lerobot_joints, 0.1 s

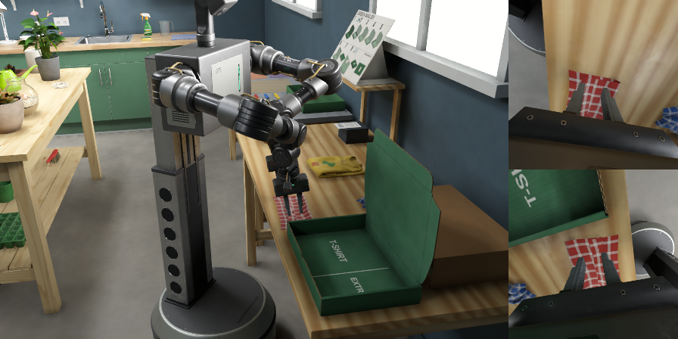R joints 89 21 -117 114 -61 -19 56, 450 -141 877, 12 7 -99, -83 -53 -14, 30. L joints 88 -9 -118 117 -74 -17 158, 343 27 876, 12 7 -99, 83 53 14, 30. Torso joints 799. Base. Camera 987 -1444 1658, -43 81 -41, 89 46 -2
{"right_j1.pos": 88.7, "right_j2.pos": 21.4, "right_j3.pos": -117.1, "right_j4.pos": 114.0, "right_j5.pos": -60.6, "right_j6.pos": -18.8, "right_j7.pos": 56.4, "right_grip.pos": 27, "left_j1.pos": 87.9, "left_j2.pos": -9.0, "left_j3.pos": -117.9, "left_j4.pos": 117.0, "left_j5.pos": -73.6, "left_j6.pos": -17.3, "left_j7.pos": 158.2, "left_grip.pos": 28, "t1.pos": 798.5, "forward.pos": 0.0, "left.pos": 0.0, "turn_left.pos": 0.0}

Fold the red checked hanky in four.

{"right_j1.pos": 90.8, "right_j2.pos": 19.6, "right_j3.pos": -117.1, "right_j4.pos": 113.1, "right_j5.pos": -61.9, "right_j6.pos": -14.5, "right_j7.pos": 58.1, "right_grip.pos": 27, "left_j1.pos": 89.2, "left_j2.pos": -6.6, "left_j3.pos": -116.1, "left_j4.pos": 118.2, "left_j5.pos": -72.6, "left_j6.pos": -15.5, "left_j7.pos": 156.5, "left_grip.pos": 28, "t1.pos": 798.4, "forward.pos": -0.1, "left.pos": 0.0, "turn_left.pos": 0.0}
